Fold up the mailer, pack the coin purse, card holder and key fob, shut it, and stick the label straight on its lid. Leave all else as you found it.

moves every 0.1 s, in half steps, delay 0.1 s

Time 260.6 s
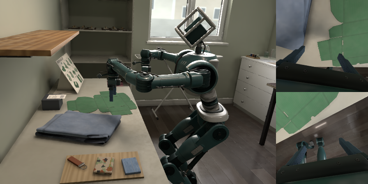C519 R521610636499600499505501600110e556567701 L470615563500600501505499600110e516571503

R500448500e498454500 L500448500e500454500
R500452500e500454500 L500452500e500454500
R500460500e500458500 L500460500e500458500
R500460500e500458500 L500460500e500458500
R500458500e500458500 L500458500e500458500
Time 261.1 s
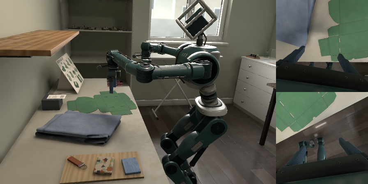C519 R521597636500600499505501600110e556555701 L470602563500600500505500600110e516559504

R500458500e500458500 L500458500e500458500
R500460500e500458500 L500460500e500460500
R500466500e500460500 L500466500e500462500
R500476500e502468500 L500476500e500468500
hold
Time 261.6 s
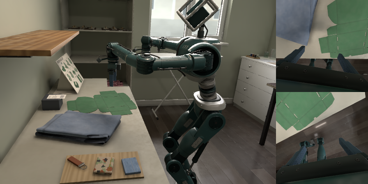C519 R521587636499600499505501600110e556544701 L470593563500600501505499600110e516549504

R500498500
hold
hold
hold
hold
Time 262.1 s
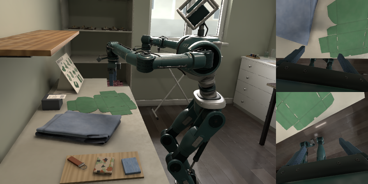C519 R521587636499600499505501600110e556544701 L470593563500600501505499600110e516548503

B500498501
B500495503
B501491506
B501487508
B501483510
B502480511
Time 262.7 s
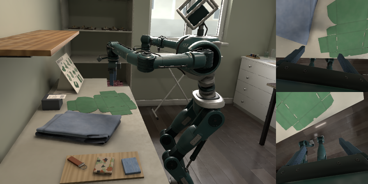C519 R519587639500600499503501600110e553544705 L470593564500600501503499600110e518548507

B502478513
B502475515
B502472517
B503469519
B503467520
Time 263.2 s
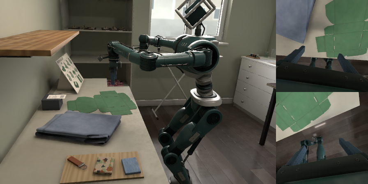C519 R515587648500600499497501600110e545544716 L471593571500600501497499600110e521548516

B503466521
B503464522
B504463523
B504462523
B504461523
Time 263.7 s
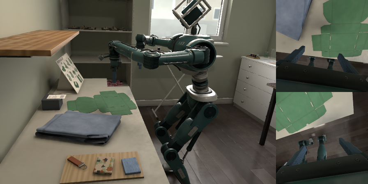C519 R508587660500600499489501599110e532544730 L470593579500600500488499599110e525548528

B504461524
B504461524
B503461524
B503462523
B503463522
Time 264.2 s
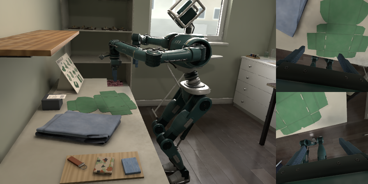C519 R500587672500600499480501598110e518544744 L469593588500600500480499598110e529548542

B503464521
B503466521
B503468520
B503471518
B503473516
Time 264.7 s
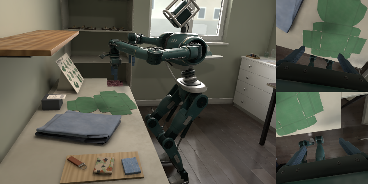C519 R492587681500600499473501596110e504544755 L468593595499600500473499596110e530548554

B502476515
B502479513
B501482511
B501485509
B501488507
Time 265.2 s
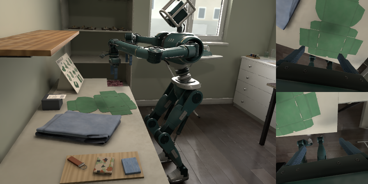C519 R487587686500600499468501595110e496544761 L466593600500600500468500595110e531548562

B501492505
hold
hold
hold
hold
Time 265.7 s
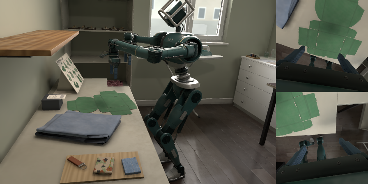C519 R486587688500600499467501594110e494544762 L466593601499600500467499594110e531548563

R502502496498502498500
R507502491497504494500
R514504486493506489500
R519504480492510485500
R525504473488514478500e497500496
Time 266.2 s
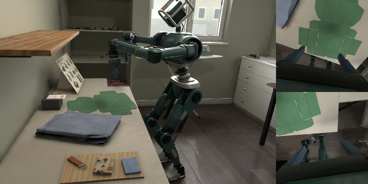C519 R488588685506600496471506595110e493545761 L466593601499600500467499594110e531548563

R530502465487518474500e495498493
R533500460485522470500e495498493
R536496452484524464500e493502491
R537488446483530460500e493502491
R537482440483536454500e493508489
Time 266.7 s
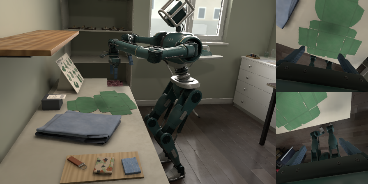C519 R497587673534591477498525597110e492545759 L466593601499600500467500594110e531548563

R534474436484540450500e493508489
R527466429487544444500e492506487 Le500500500
R517458424487548438500e490506483
R506450420490552434500e490506483
R489444420492556429500e492510485
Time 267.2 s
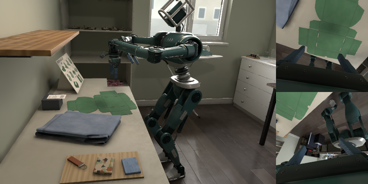C519 R503578656558565451546524586110e489546755 L466593601499600500467500594110e531548563

R470442418495560423500e492510485
R447442419498564419500e492506485
R425448422502564414500e492508485
R404456428505566410500e492514483
R387472434505566406500e492510483
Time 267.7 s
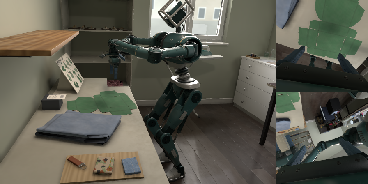C519 R487562633548517414584464540110e487549750 L466592601499600500467499594110e531548563

R378494443508566400500e490512479
R377520447510564397500e489518473
R389552450513562393500e488522466
R403582452518560387500
R419606454522560386500
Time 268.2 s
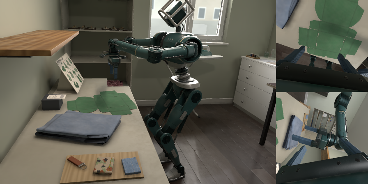C519 R456571618499505400522403495110e484553741 L466593601499600500467500594110e531549563

R436614460525558394500
R447602469527558407500
R454580482526558420500
R459560491524558432500
R466548502523556440500e491488455
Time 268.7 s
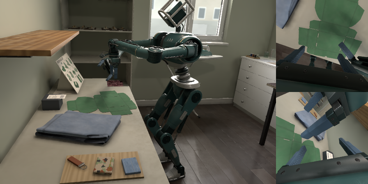C519 R442595611466542416437423487110e481557728 L466593601499600500467500594110e531549563

R471534509521556446500e491480455
R480526516520556450500
R487520523520554454500
R494514530519552458500
R500510536517554458500
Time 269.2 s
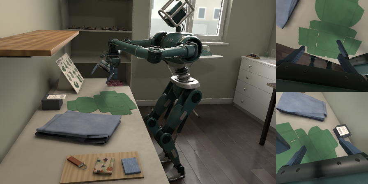C519 R437602615457570443411457514110e479552717 L466593601499600500467500594110e531549563

R505510543515556456500
R511514546513558455500
R515518546513562455500
R519516543511562457500
R522514539511558461500
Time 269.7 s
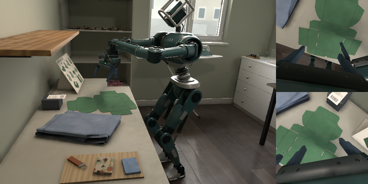C519 R440605627469592475419489558110e479551711 L466593601500600500467500594110e531549563

R522512533510552465500
R523510529512546471500
R521506525511540477500
R520502520510532481500
R516502516508526483500
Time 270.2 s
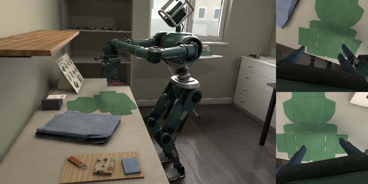C519 R446608635489599493451500587110e480552708 L466593601499600500467500594110e531549563

R513502512506520487500
R509500509505516491500
R507498505
R504498500502504498500
hold
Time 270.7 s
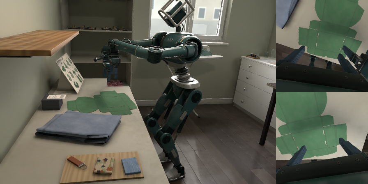C519 R449608637497600499464500593110e480552706 L466593601499600500467500594110e531549563

R500500500500500500500
hold
R500502500500500500490 L502500500500500500460
R506524481 L526520505501498506460
R518558454 L561546509504498515460
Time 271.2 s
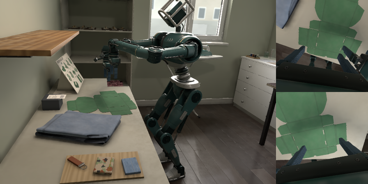C519 R449609636498600499465500594100e480553705 L468594601498600500467499594096e533550561

R526578437500498500500e517534442 L585562512508496521460
R526580435e522534436 L591566515507496523460
R517556456 L593566517508496521460
R508524481 L591566517508496521460
L591564517508496521460
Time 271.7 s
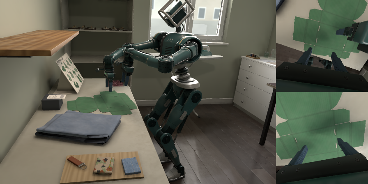C519 R454625624498600500464500593100e484560692 L489610605480598505465487593055e553562545

L591564517508498521460e576532469
R498500502 L591566517506498521460
L589566515506496521467
L563546512506496515500
L528518505
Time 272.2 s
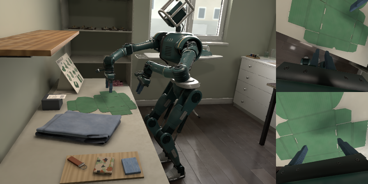C519 R454625624498600499464500593100e484560692 L513627609461591510465475590010e573571538

hold
hold
hold
hold
R498542504 L503508510497500506500
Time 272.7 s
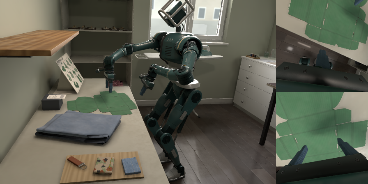C519 R454625624498600499464500593100e484560692 L514628609459591511465474590000e574572538

R495582509498502500500 L506518519497498510500
R495592509 L507522523497498510500
R495574507 L508522521495498509500
R498556504 L508522521495498511500
R500538502 L508522521497498512500
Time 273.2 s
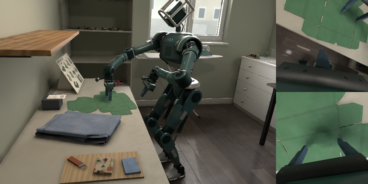C519 R453645625498600498465501594100e488570690 L516633615451587506466474590000e572579542

R502520500 L508522521497498510500
R508516503500500500500 L508522521497496510500
R527516509500500498500 L506524521497496512500e493530521
R550516518500500496500e487504541 L508522521497498512500
R564516524501500494500e487504545 L508522521495498509500
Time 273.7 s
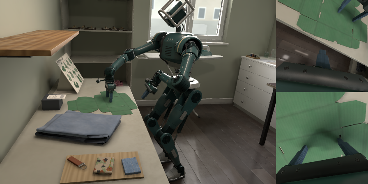C519 R456645627497600499465500594100e487570693 L518639620442582502466474590000e571587547

R564516524 L508522521495498509500
R542516517501500494500 L503512512
L502504504
hold
hold
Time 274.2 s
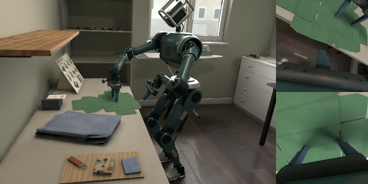C519 R464645630499600500465500594100e485570699 L519642623439579500466474591000e571592551

R517516506500502496500 L498500498
R525516509 L498500496500502500500
R521516509
L500500498
hold
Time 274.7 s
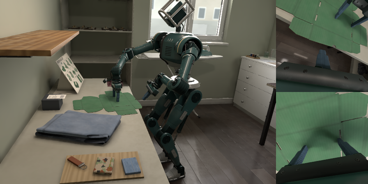C519 R466646630499600500465500594100e485571700 L519642623439579500467474591000e571591550

hold
R504522502 L483550492
R500528500 L467592486e503512508
R500530500 L463562486
L467504488
L477472493
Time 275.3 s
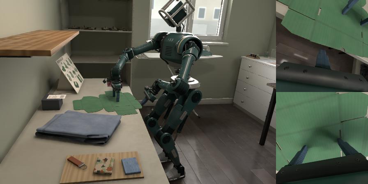C519 R466646630500600500465500594100e486571699 L513653621438579500467474591000e571592551

L487464494
L487458494
L477454491
L467456490e479474489
L459460489
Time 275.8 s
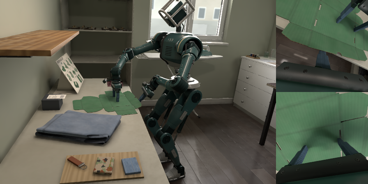C519 R466645630500600500466500594100e486571699 L510643619439580500467475591000e568587548

L451468486502502496500
L448478482503504490500
L446490479506504487500
L444498479506504485500
L446506481506502485500
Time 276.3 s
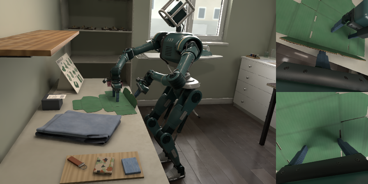C519 R466646630499600500466500594100e486571699 L498637615447585505468474591000e563580546

L450516482504502486500
L458524483503504488500e479488506
L465530486505504491500e483492506
L477534491503502492500
L487536492
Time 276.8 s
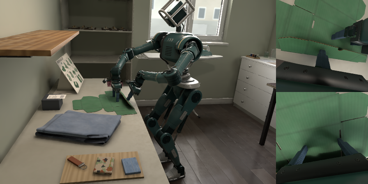C519 R466646630499600500466500594100e486571699 L490640612456589511468473591000e558577547

L489540493
L491542493
L493542495
L493540495
hold
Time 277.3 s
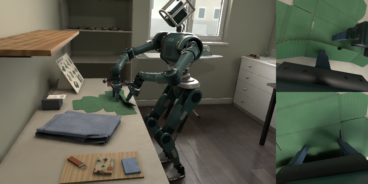C519 R466646630499600500466500594100e486571699 L489642612454588510469473591000e558578548

hold
hold
hold
hold
hold
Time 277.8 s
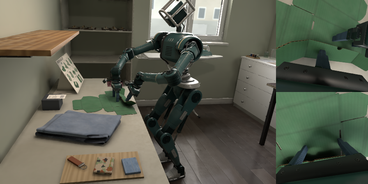C519 R466646630499600500466500594100e486571699 L489642612454588510469473591000e558578548

hold
hold
hold
hold
hold
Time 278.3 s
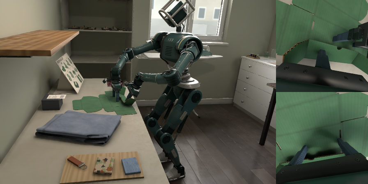C519 R466646630499600500466500594100e486571699 L488643612455589510468474591000e558578548

hold
hold
hold
L510494499
L524468501501502494500
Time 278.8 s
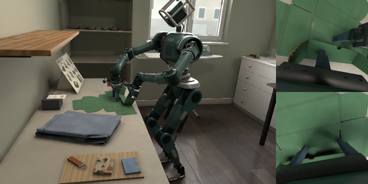C519 R466646630499600500466500594100e486571699 L488643612455589510468474591000e558578548

L546464503503504488500
L560474501506506483500e517472478
L569494494507506475500
L571508482508508469500
L558516455499508462500
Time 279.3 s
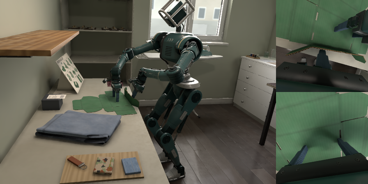C519 R466646630499600500466500594100e486571699 L505637611473595517469475592000e564572542

L536516432489506460500
L507512428489504473500
L477506437
L454504450
L439504469500500498500
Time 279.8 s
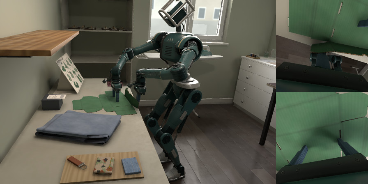C519 R466646630499600500466500594100e486571699 L507638596491599512468486594000e565568540

L432504494
L432502516e446502530
L443500537e446502534
L455504553e452506534
L480506564
